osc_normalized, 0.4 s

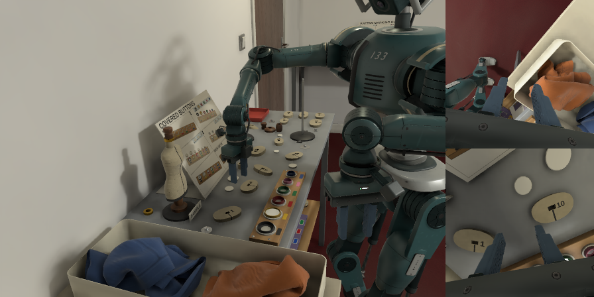R 482 -98 83, 0 1 -100, -71 -70 0, 47. L 340 418 213, -1 0 -100, 100 -6 -1, 38. Base. Camera 636 970 661, -9 -91 -40, -99 13 -8

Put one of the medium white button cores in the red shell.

[0.158, -0.332, -0.141, 0.000, 0.000, 0.000, 0.15, 0.000, 0.000, 0.000, 0.000, 0.000, 0.000, 0.31, 0.000, 0.000, 0.000]
